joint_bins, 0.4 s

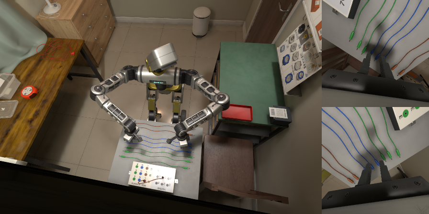R joints 115 26 -117 93 -78 76 -8, 492 -131 115, 14 -12 -98, 93 -34 17, 24. L joints 112 43 -111 101 -86 81 -16, 482 216 115, 15 11 -98, -93 -31 -18, 26. Torso joints 307. Base. Camera 797 219 1265, -44 -15 -88, -16 98 -9

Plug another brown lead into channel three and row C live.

139 111 108 178 131 173 134 55 138 113 99 176 117 176 134 59 127 128 128 128
